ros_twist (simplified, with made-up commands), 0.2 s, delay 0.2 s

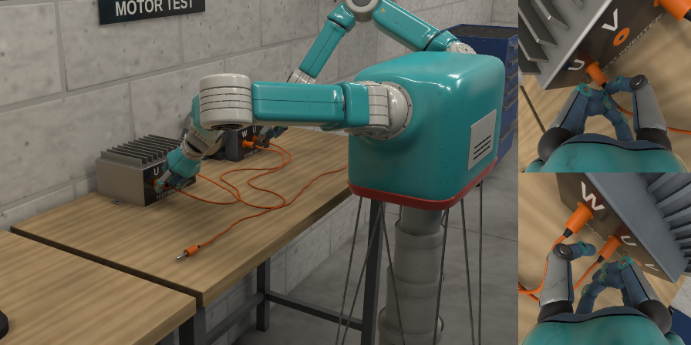R 540 -86 58, 54 4 -84, 7 -100 0, 35, tips 0 -26 121, -12 0 96, 0 23 123, 17 0 76. L 510 377 53, 61 2 -79, 5 -100 1, 26, tips 0 10 112, -12 0 96, 0 -30 123, 17 0 76. Base. Camera -494 1421 600, 54 -77 -34, -82 -58 1

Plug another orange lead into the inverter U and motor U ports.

right_twist: {linear: {x: 0.000, y: 0.000, z: 0.000}, angular: {x: 0.00, y: 0.00, z: 0.00}}
right_gripper: {position: 0.035}
right_thumb: {thumb_x: 0.000, thumb_y: 0.000, thumb_z: 0.000}
right_index: {index_x: 0.000, index_y: 0.000, index_z: 0.000}
right_middle: {middle_x: 0.000, middle_y: 0.000, middle_z: 0.000}
right_ring: {ring_x: 0.000, ring_y: 0.000, ring_z: 0.000}
left_twist: {linear: {x: 0.000, y: 0.000, z: 0.000}, angular: {x: 0.00, y: 0.00, z: 0.00}}
left_gripper: {position: 0.025}
left_thumb: {thumb_x: 0.000, thumb_y: 0.036, thumb_z: 0.048}
left_index: {index_x: 0.000, index_y: 0.000, index_z: 0.000}
left_middle: {middle_x: 0.000, middle_y: 0.000, middle_z: 0.000}
left_ring: {ring_x: 0.000, ring_y: 0.000, ring_z: 0.000}
cmd_vel: {linear: {x: 0.000, y: 0.000}, angular: {z: 0.00}}
